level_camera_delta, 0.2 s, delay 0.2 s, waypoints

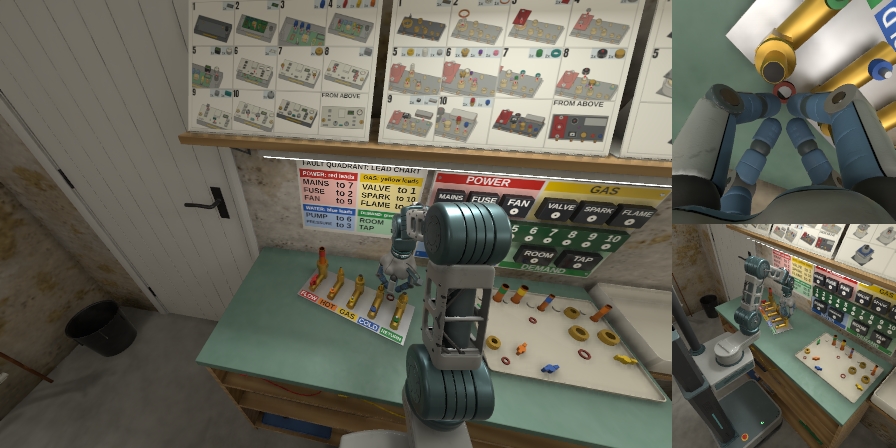R 194 666 513, 0 100 0, -91 0 41, 15, tips 0 -17 157, 17 0 157, 0 17 158, -17 0 157. Base. Camera 735, 0 61 79, 100 0 0

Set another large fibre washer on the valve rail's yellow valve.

R500515500500500500499t500500499i501500500m500500500r500500500 B500500500
